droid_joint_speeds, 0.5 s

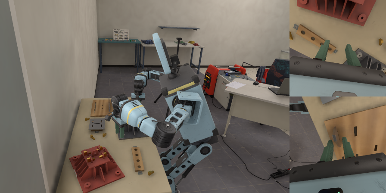R joints 110 54 -88 136 -95 91 -18, 355 -207 902, 0 -1 -100, 99 17 0, 26. L joints 119 69 -78 114 96 -102 81, 441 355 1005, 0 0 -100, 57 -82 0, 44. Torso joints 403. Base. Camera 320 1347 1677, -1 -92 -40, -100 -1 5

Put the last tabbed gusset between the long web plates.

[-0.04, -0.01, -0.03, -0.02, -0.05, -0.02, -0.01, 0.77, 0.00, 0.00, 0.00, 0.00, 0.00, 0.00, 0.00, 0.60, 0.000, 0.000, 0.000, 0.000]
